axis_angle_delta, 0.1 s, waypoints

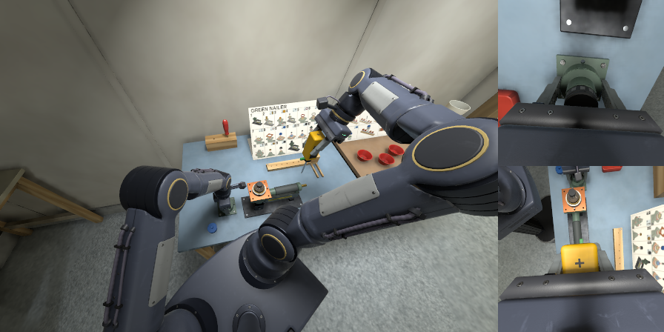R 192 -478 1165, 20 36 -91, 87 -49 -1, 42. L 351 -183 835, 0 0 -100, -87 49 0, 68. Base. Head -41 53. Camera 28 -51 1589, 46 -39 -80, -65 -76 0

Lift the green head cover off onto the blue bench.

right position: 0.0 0.1 0.0; gripper: 3.2
left position: 0.0 0.1 -0.6; rotation: 0.14 -0.67 -0.73 0.3; gripper: 5.8
base: 0.1 0.0 0.0
head: 0.3 -0.1
